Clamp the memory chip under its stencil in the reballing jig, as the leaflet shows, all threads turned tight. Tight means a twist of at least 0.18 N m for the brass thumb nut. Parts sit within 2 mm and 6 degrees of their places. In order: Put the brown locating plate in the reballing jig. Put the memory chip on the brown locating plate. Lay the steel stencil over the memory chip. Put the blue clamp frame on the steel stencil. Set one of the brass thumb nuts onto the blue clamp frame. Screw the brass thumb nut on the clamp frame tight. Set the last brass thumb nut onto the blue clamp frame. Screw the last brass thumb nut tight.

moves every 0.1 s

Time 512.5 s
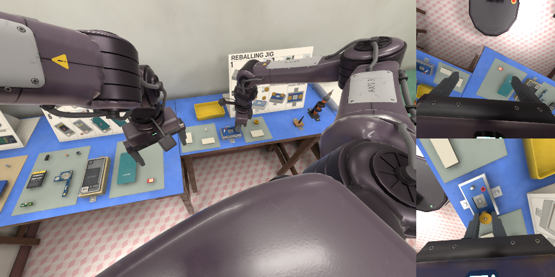C556 R536657367500600500521500598023e585551324 L470601302500600500415500448110e438489241

R500499498500558499500
R500499498500558500500
R500499498501558500500e499503502
R500499498501558499500
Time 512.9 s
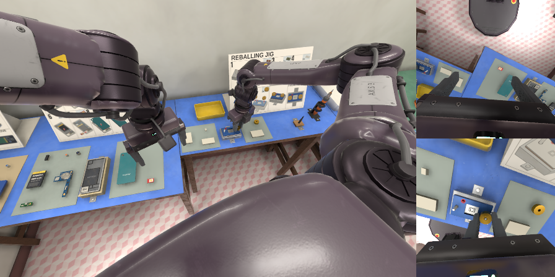C556 R536657367500600500589500546023e586553324 L470601302500600500415500448110e438489241

R500499498500558499500
R500499498500558500500
R500499498500558500500
R500499498500558500500
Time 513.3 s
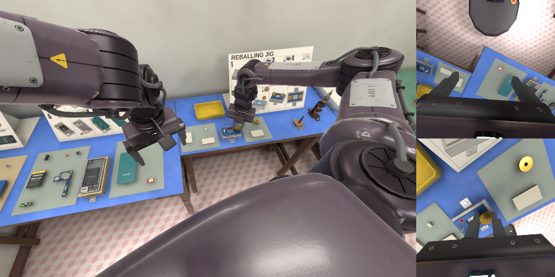C556 R536657367500600500592500461023e587556323 L470601302500600500415500448110e438489241

R500499498500558500500e497503502
R500499498500557500500
R500499498500558500500
R500499498500558500500
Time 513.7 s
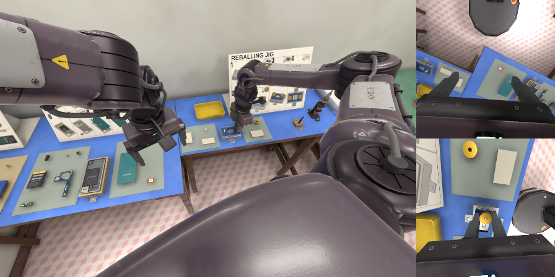C556 R536658367500600500539500408023e587558323 L470601302500600500415500448110e438489241

R500499498500558500500
R500499498500558500500e497503502
R500499498500558500500
R500499498500558499500
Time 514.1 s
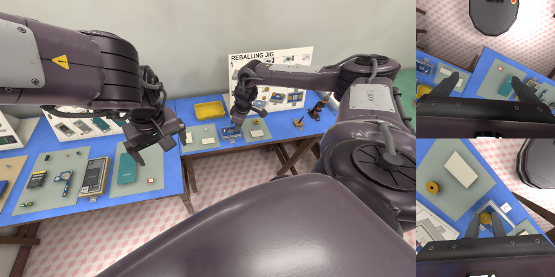C556 R536658367500600500444500417023e588559323 L470601302500600500415500448110e438489241

R500499498500558499500
R500499498500558500500
R500499498500558500500e498503501
R500499498500555500500
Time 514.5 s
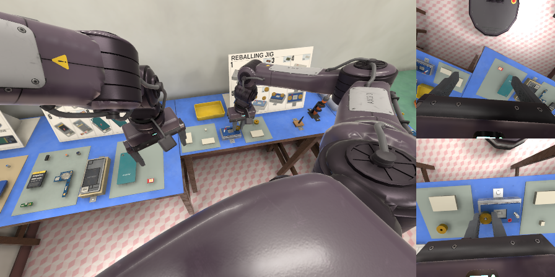C556 R536658367500600500401500490023e588561322 L470601302500600500415500448110e438489241

R500499498500542500500
R500499498500527500500
R500499498500513500500
R500499498500504500500
